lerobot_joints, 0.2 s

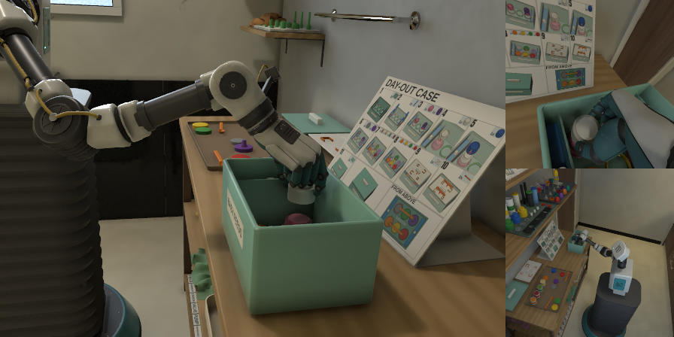R joints 36 43 79 31 -72 43, 587 -546 889, 23 24 -94, 72 -70 0, 28, tips 16 17 124, 14 75 125, 7 45 63, -10 43 56, -22 42 51. Torso joints 274. Base. Camera 307 -1244 1186, 24 91 -34, 97 -24 4
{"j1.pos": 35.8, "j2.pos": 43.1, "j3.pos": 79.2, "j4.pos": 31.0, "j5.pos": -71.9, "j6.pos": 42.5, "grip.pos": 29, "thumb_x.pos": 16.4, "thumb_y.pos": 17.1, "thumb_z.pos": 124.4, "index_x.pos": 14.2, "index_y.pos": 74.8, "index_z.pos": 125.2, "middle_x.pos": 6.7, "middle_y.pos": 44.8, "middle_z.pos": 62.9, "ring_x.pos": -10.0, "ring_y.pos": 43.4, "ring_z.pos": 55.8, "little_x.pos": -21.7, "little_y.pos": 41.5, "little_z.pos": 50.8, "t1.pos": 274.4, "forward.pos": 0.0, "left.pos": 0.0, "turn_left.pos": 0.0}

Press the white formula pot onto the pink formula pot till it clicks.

{"j1.pos": 34.0, "j2.pos": 41.6, "j3.pos": 77.0, "j4.pos": 30.0, "j5.pos": -68.0, "j6.pos": 42.0, "grip.pos": 13, "thumb_x.pos": 19.0, "thumb_y.pos": 51.9, "thumb_z.pos": 113.3, "index_x.pos": 19.4, "index_y.pos": 41.3, "index_z.pos": 113.8, "middle_x.pos": 6.7, "middle_y.pos": 44.8, "middle_z.pos": 62.9, "ring_x.pos": -10.1, "ring_y.pos": 43.7, "ring_z.pos": 55.6, "little_x.pos": -21.2, "little_y.pos": 41.0, "little_z.pos": 51.1, "t1.pos": 274.5, "forward.pos": 0.0, "left.pos": -0.1, "turn_left.pos": 0.0}
